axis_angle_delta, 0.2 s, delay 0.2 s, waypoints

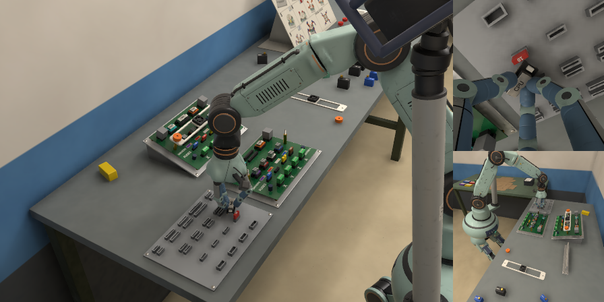R 354 343 37, 1 5 -100, 69 73 4, 7, tips 0 -23 146, 5 3 148, -5 2 147. Base. Camera -335 869 820, 64 -50 -59, -64 -76 -6

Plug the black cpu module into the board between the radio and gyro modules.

position: 0.9 -2.1 3.0; rotation: -0.01 0.06 -1.00 15.9; gripper: 1.4; thumb: 0.0 1.3 -0.5; index: -2.1 -1.2 -1.5; middle: 2.0 -1.0 -1.4
base: 0.0 0.0 0.0
